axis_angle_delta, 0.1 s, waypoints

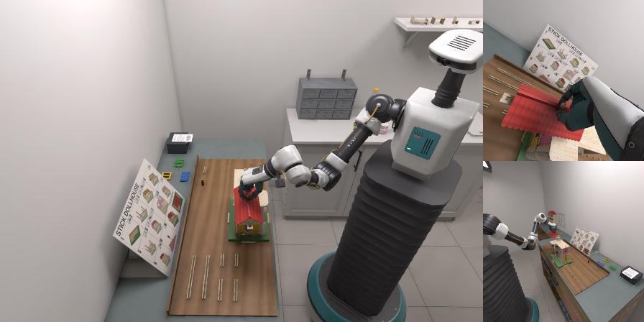R 534 -405 306, 7 -9 -99, 54 -83 12, 0, tips 16 40 122, 19 64 125, 6 43 74, -10 40 66, -21 40 59. Base. Camera 1149 86 1119, -59 -50 -63, -65 76 0

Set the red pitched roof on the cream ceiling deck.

position: -5.3 -5.1 0.3; rotation: 0.84 0.54 -0.04 2.5; thumb: 0.0 0.7 -0.2; index: -0.1 -0.6 -0.2; middle: 0.0 0.0 -0.1; ring: 0.0 -0.1 0.0; little: -0.1 0.0 0.0
base: 0.0 0.0 0.0
